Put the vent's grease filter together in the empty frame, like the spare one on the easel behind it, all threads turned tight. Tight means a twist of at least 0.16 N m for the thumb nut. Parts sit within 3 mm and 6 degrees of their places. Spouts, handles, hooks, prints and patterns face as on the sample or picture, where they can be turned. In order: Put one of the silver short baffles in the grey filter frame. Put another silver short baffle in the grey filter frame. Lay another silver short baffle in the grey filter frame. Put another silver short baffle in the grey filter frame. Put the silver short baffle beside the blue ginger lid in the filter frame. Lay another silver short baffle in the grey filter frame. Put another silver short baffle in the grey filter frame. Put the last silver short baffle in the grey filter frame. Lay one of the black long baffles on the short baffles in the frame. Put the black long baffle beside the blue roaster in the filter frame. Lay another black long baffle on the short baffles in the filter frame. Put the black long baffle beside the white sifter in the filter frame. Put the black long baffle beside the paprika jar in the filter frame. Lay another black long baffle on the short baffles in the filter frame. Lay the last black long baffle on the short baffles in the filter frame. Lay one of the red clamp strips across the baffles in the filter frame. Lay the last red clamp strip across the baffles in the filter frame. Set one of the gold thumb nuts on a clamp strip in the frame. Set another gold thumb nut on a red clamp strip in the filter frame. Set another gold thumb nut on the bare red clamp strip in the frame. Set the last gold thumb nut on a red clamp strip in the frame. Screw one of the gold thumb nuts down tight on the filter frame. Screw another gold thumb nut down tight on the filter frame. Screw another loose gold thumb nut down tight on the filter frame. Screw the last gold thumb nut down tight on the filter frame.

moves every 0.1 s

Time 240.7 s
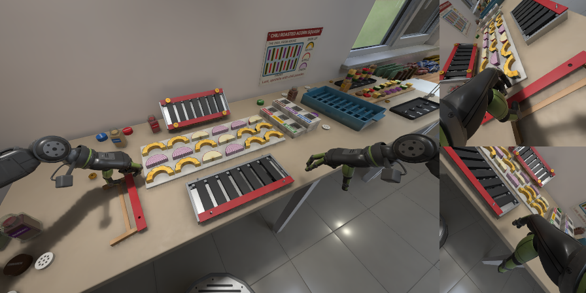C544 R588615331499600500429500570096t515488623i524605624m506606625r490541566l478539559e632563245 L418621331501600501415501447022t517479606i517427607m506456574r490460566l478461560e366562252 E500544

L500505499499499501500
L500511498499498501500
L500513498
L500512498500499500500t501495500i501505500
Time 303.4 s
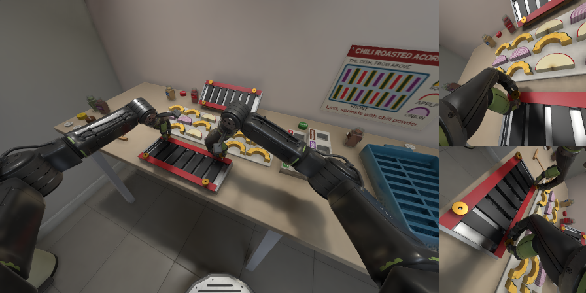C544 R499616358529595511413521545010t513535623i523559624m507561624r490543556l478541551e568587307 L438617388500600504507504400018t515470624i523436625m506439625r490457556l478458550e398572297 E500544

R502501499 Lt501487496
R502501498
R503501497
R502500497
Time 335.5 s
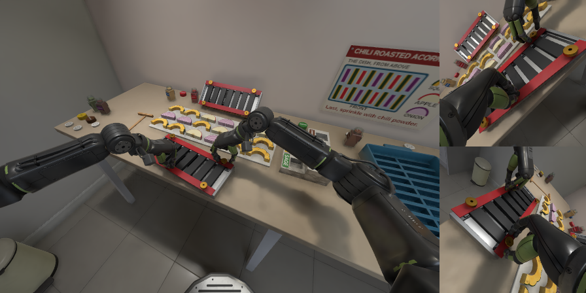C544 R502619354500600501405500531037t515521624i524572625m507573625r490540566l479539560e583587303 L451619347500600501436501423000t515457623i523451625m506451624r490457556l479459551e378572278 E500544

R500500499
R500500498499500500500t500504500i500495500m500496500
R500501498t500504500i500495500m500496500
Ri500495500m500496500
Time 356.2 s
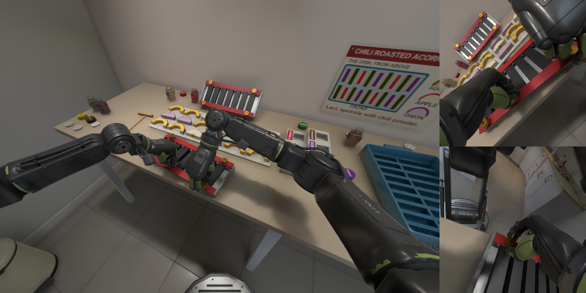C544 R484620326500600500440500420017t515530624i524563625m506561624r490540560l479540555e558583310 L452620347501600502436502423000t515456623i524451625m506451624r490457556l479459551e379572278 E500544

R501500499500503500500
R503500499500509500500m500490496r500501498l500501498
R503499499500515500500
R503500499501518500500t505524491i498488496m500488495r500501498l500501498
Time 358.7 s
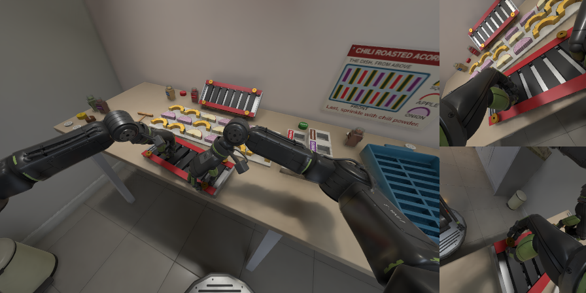C544 R485618325499600500403499476022t513527624i525564625m506565625r490543556l478542551e575587305 L449613357500600499460499408003t515461623i524443626m506443625r490458559l479460554e382571282 E500544

R500478500500502500500t502505500i499499500m500498500r501497510l501497508 L495491539499470501500t500521502i500482500m500481501r500502507l500501506
R492480505500511500500t503516497i498492499m500491498r500498508l501497507 L494495539500470501500i500489499
R485486509500522500500t504526492i498487496m500486495r500500503l501499503 L493499538500470501500r500499503e527497526
R481493511500527500500t500501501i500497500m501496500r500500503l500500503 L493501538500470501500m500498500r500500502l500500501
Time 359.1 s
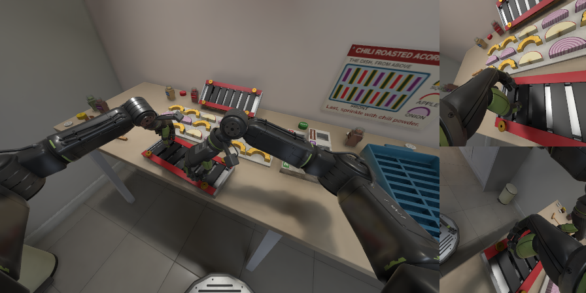C544 R481611328500600500400500498000t517545620i523556623m506555622r490541563l479539557e573583307 L446612374501600498505498400035t515478625i524429625m506428625r490460565l478460559e392570293 E500544

R481497511501528500500t499493504i501501502m501500503l500500502 L494503537500472501500
R481499512501528499500t499492504m500500503 L496505531500476501500
R481499512500527500500t500501501i500497501m500496501 L497507524501481501500
R481500511500527500500t500505500i500495500m500494500 L498509514501488501500
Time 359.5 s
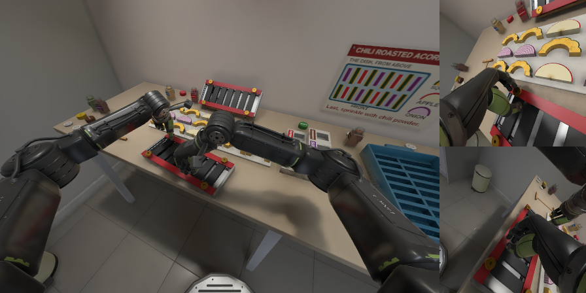C544 R471611334500600500408500539003t515538624i524556626m506554626r490540566l479539559e567582309 L444615387501600498537497407036t515478625i524428625m506427625r490460566l478461559e405570302 E500544

R482502510501526500500t500505500i500494500m500495500 L499510506501494500500
R486507508501521500500t500504500i500495500 L499507501
R489512506500516500500t501509497i499495498m499495497r500500499
R495514503500509500500t502522491i497489495m499489494r500500497l500500498
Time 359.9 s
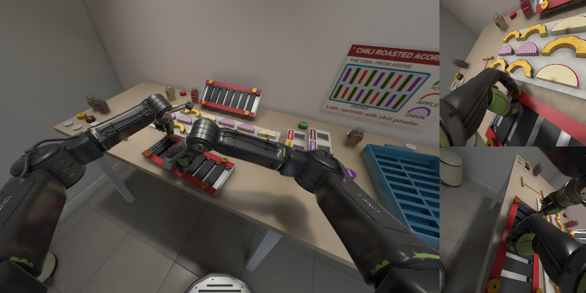C544 R466615338501600500423501563000t515543624i524551625m506550625r490540565l479539559e559583309 L443617388502600498540498408036t515479625i524428625m506427625r490460566l478461559e408572303 E500544

R499512501t503525488i497488494m499488493l501500497 L502499499
R501507500501501500500t501515494i498492497m499493496r500500497l501501497
Rt500505498i499497499m500498499r500500497l501501497
R501500498500500500500t499500500i499499500m501500500r500500497
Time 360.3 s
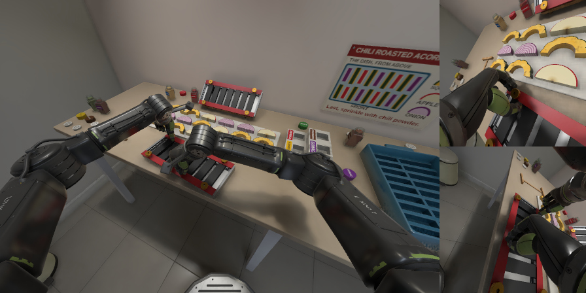C544 R465618338501600500424500565000t516544623i524551625m506550625r490540561l479540555e558585309 L443618388501600498540498408036t515479625i524428625m506427625r490460566l478461559e407572303 E500544

Ri499499500r500500497l500500498
Rm499499500r500501498l500501498
Rt500502499l500500499
Rr500501501l500500501
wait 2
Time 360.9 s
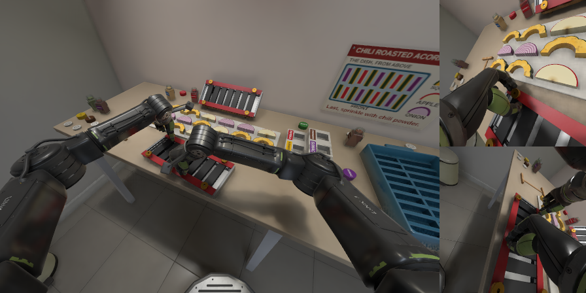C544 R465618338501600500424500565000t515542624i524551626m505550625r490541560l478540554e558585309 L443618388501600498540498408036t515479625i524428625m506427625r490460566l478461559e408572303 E500544

R501498498
Ri499498499
hold
Rt500503499
Rm501498499
R501501499
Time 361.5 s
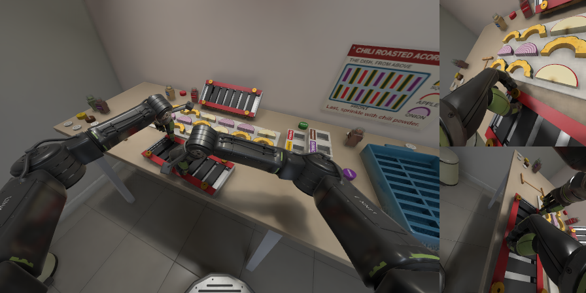C544 R465618338501600500424500565000t515542624i523551625m506550625r490541560l478540555e558585309 L443618388501600498540498408036t515479625i524428625m506427625r490460566l478461559e408572303 E500544

R501505499
R501505499
Rm499499499
hold
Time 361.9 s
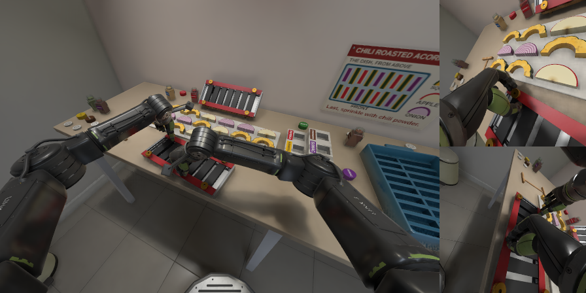C544 R465619338501600500424500565000t515542624i523551625m506550625r490541560l478540555e558586308 L443617388501600498540498408036t515479625i524428625m506427625r490460566l478461559e408572303 E500544

R501500499
hold
R502501499 L501497500
R502503498 L501494501500500501500
R501505498 L502491501501500501500
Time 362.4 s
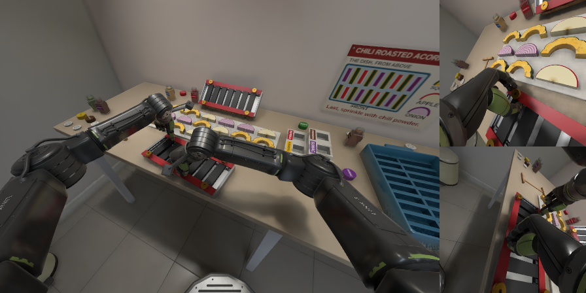C544 R465619338500600500424500565000t515542624i523551625m505550625r490541560l478540555e558586308 L443617389501600498540498408036t515479625i524428625m506427625r490460566l478461559e408572303 E500544

R501507499 L502491501501500501500
R502508498t501515494i499493497m500493496 L501493501501500501500
R502510498t503527487i497487494m499488493
R502511498t505532483i496484492m499485491r499501498l500501498 L501501500
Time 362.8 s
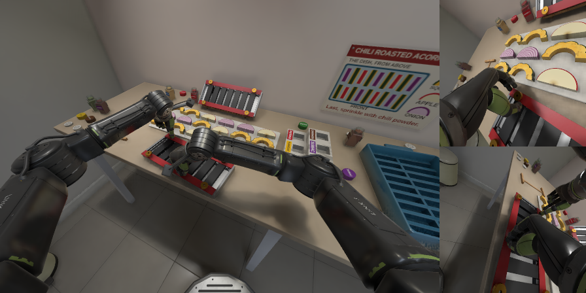C544 R465620338499600501424499565000t515544623i524549624m507549624r490541560l478540555e558586308 L443614390500600500540500408036t515479625i524428625m506427625r490460566l478461559e408571304 E500544

R502512497t504531483i495486493 L501506499
Rr500501497l500501498 L496507493
R503513498l500500498 L489505483
Rr500501498 L499501487
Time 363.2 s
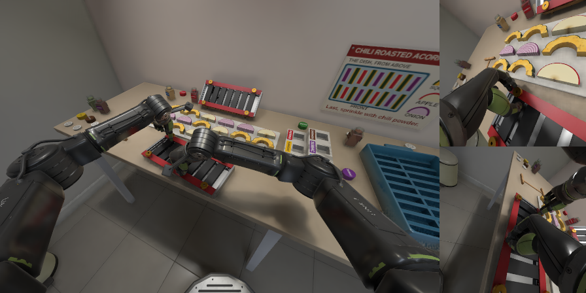C544 R465620338499600501424498565000t515546623i524548624m505548624r490542557l478542552e558587308 L441617386500600500540500408037t515479625i525426625m506427625r490460566l478461559e405572302 E500544

R503513497l500500499 L525500503i499502500e518496510
L532500518e534496518
L514499526i499506500e529496514
L486500518i500501500m501503500
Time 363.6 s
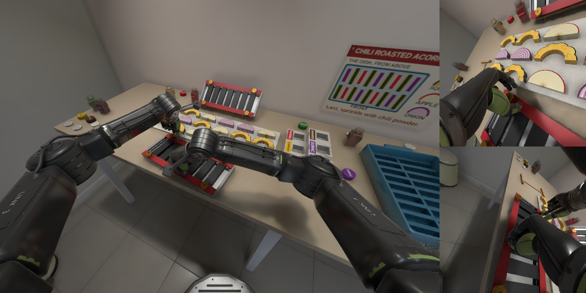C544 R465620339498600501424498565000t515547622i524548624m505548624r490543556l478542551e558587308 L448617392500600499540499408036t515479625i523428625m506427625r490460566l478461559e414571307 E500544

L465499499
L469498481
L486499471t495496499
L515499480
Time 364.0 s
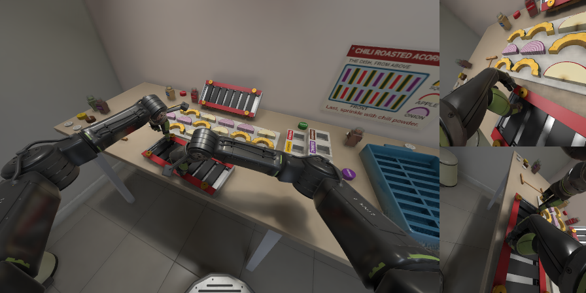C544 R465620339499600501424498565000t515547622i524547624m505548624r490543556l478542551e558587309 L439617387500600500540500408036t516479625i524428625m507428626r490460566l478461559e404572301 E500544

Rt505528484 L537499502
L536499520
L515500527
L485499518e506494504
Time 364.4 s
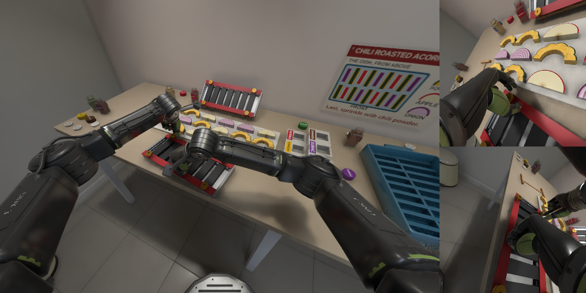C544 R464620338498600501424498565000t515547622i524547624m505548624r490543556l478542551e557587308 L448617393500600499540500408036t515478624i524428625m507427626r490460566l478461559e414572306 E500544

L465498498
L468498481
L485499472
L515500480
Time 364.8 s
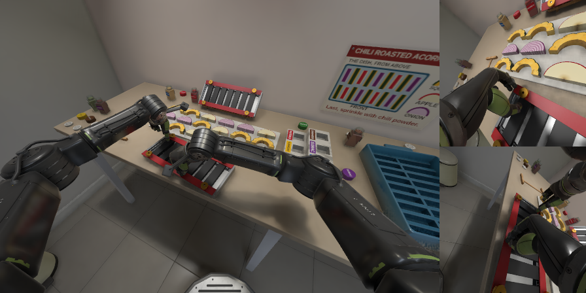C544 R465620339499600501424498565000t515547622i523547624m505548624r490543556l478542551e558587309 L439617387500600500540500408036t515479624i524428625m507428626r490460566l478461559e404572301 E500544

L538500502
L535500519
L514500526
R503513497 L485499518
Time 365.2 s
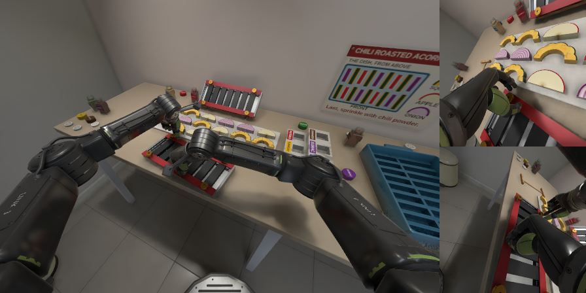C544 R464620338498600501424498565000t515547622i524547624m505548624r490543556l478542551e557587308 L448618392500600499540500408036t515479624i524428625m507427626r490460566l478461559e414572306 E500544

L465498498e478496491
L468499481
L485499472
L515500480
